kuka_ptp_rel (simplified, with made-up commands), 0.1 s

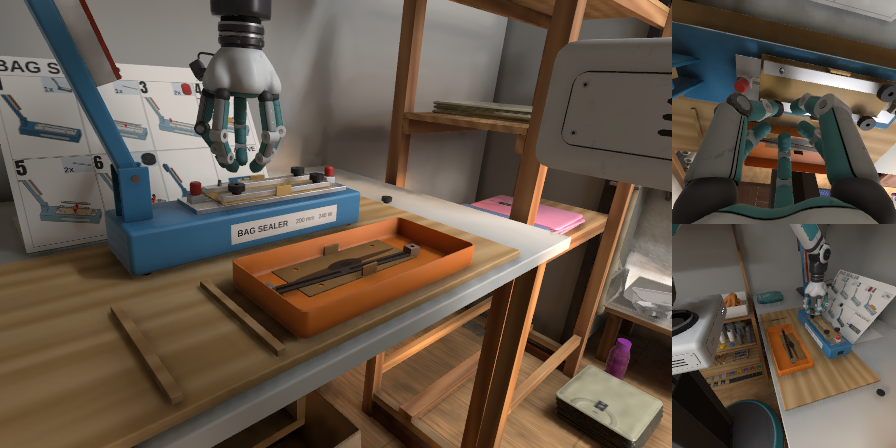R joints -23 38 98 0 44 154, 576 221 145, 0 0 -100, -66 -76 0, 35, tips 0 -25 146, 25 -8 147, 15 20 146, -15 21 146, -25 -8 146. Torso joints 785. Base. Camera 33 494 264, 72 -61 -33, -63 -78 6

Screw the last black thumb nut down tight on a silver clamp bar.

PTP_REL {A1 2.11, A2 -0.54, A3 0.63, A4 0.00, A5 -0.13, A6 -7.69}
GRIP(36.1)
